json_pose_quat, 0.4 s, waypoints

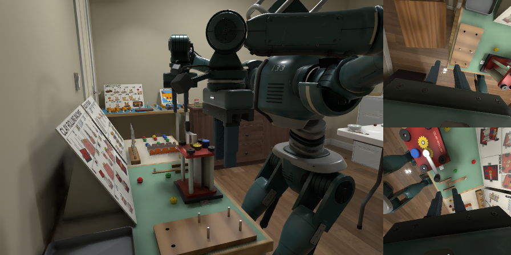R 424 -51 257, 0 -4 -100, 99 -16 1, 25. L 454 370 226, 0 0 -100, -2 -100 0, 33. Base. Camera 633 746 372, -29 -93 -22, -95 30 -1
{"right": {"position": [0.424, -0.051, 0.257], "rotation": [0.015, 0.761, 0.649, -0.013], "gripper": 0.025}, "left": {"position": [0.454, 0.370, 0.226], "rotation": [0.001, -1.000, 0.008, 0.001], "gripper": 0.033}, "base": [0.000, 0.000, 0.000]}

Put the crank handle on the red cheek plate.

{"right": {"position": [0.449, -0.199, 0.233], "rotation": [0.003, 0.839, 0.544, -0.004]}, "left": {"position": [0.454, 0.370, 0.227]}}
